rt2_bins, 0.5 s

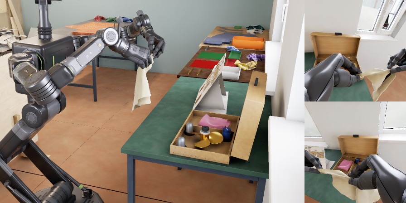R 527 -84 1190, 0 71 -71, 100 0 0, 0, tips 18 37 126, 25 51 126, 6 51 126, -10 41 62, -21 40 56. L 526 64 1189, 0 -73 -68, -100 1 0, 0, tips 15 -43 125, 27 -52 126, 8 -51 126, -10 -43 56, -22 -42 51. Base. Camera 930 -1431 1556, -24 90 -36, 96 27 2

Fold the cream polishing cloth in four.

0 129 118 127 128 128 128 255 128 128 128 128 128 128 128 128 128 128 128 128 128 128 128 128 128 128 128 128 128 255 128 128 128 128 128 128 128 128 128 128 128 128 128 128 128 128 128 128
